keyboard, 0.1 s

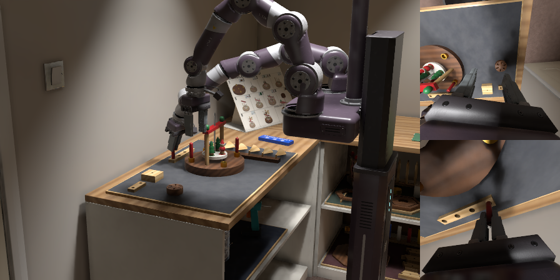R -149 653 2136, -27 94 22, -65 0 -76, 13. L -47 497 1818, 0 100 1, -65 0 -76, 57. Base. Camera 728, 0 28 96, 100 0 0

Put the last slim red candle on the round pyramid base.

R> d1 r15 s1 x13
